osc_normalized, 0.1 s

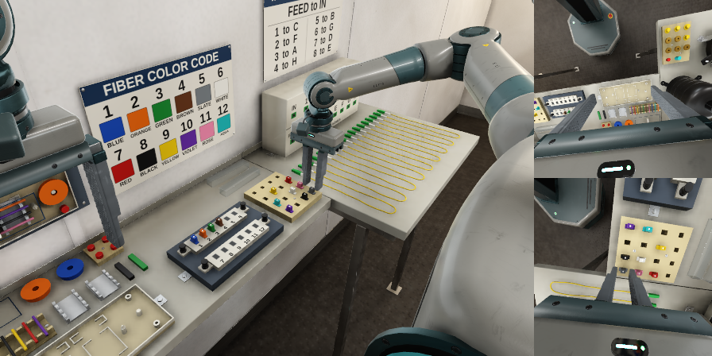R 540 -381 54, 0 0 -100, 100 2 0, 27. L 453 259 317, 0 0 -100, 0 100 0, 128. Base. Camera 98 319 627, 54 -63 -56, -76 -65 0

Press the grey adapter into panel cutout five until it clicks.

[0.000, 0.000, -0.029, 0.000, 0.000, 0.000, 0.57, 0.000, 0.000, 0.000, 0.000, 0.000, 0.000, -1.00, 0.000, 0.000, 0.000]
